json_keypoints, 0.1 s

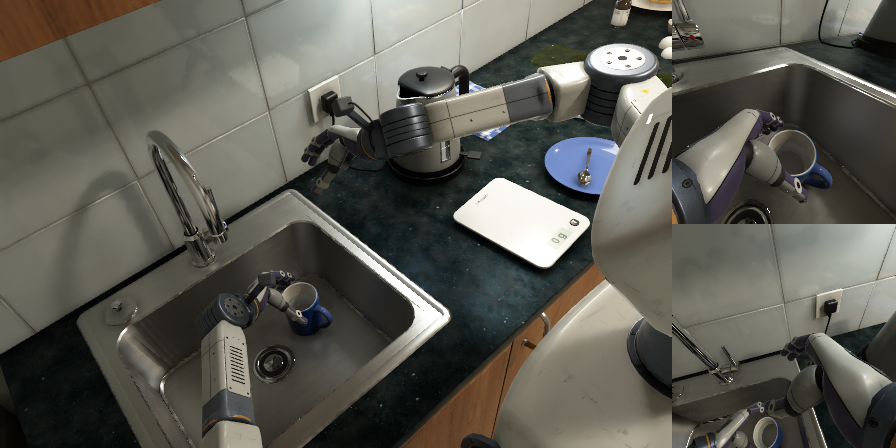R 674 -55 1103, 33 63 -71, 89 -46 0, 75, tips 15 2 124, 24 91 125, 6 92 125, -10 40 66, -22 39 59. L 660 55 829, -21 -59 -78, -94 33 0, 96, tips 15 12 123, 21 -105 124, 4 -106 125, -13 -107 122, -27 -102 104. Base. Camera 23 297 1691, 62 -36 -70, -60 -79 -12
{"right": {"points": [634.5, -130.2, 1187.5, 631.7, -32.9, 1102.7, 715.8, -76.4, 1102.9], "thumb": [14.8, 1.8, 124.4], "index": [23.7, 91.4, 125.2], "middle": [6.4, 91.5, 125.3], "ring": [-9.8, 40.2, 66.2], "little": [-21.5, 39.4, 59.4]}, "left": {"points": [685.0, 126.0, 922.3, 605.3, 74.2, 828.9, 714.8, 35.9, 828.8], "thumb": [14.9, 11.8, 123.1], "index": [21.3, -105.4, 123.9], "middle": [4.0, -106.4, 125.2], "ring": [-12.6, -107.2, 122.0], "little": [-27.1, -101.6, 103.7]}, "base": [0.0, 0.0, 0.000]}

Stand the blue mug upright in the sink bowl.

{"right": {"points": [634.2, -129.6, 1187.6, 631.2, -32.3, 1102.8, 715.7, -75.9, 1103.0], "thumb": [14.8, 1.4, 124.1], "index": [23.6, 91.6, 125.2], "middle": [6.4, 91.7, 125.3], "ring": [-9.9, 40.2, 65.9], "little": [-20.9, 39.5, 58.9]}, "left": {"points": [674.3, 141.5, 956.7, 596.6, 86.9, 863.2, 707.6, 53.0, 862.7], "thumb": [15.1, 12.5, 122.6], "index": [21.3, -106.1, 124.1], "middle": [4.0, -106.8, 125.1], "ring": [-12.6, -107.3, 121.6], "little": [-27.7, -104.3, 102.0]}}
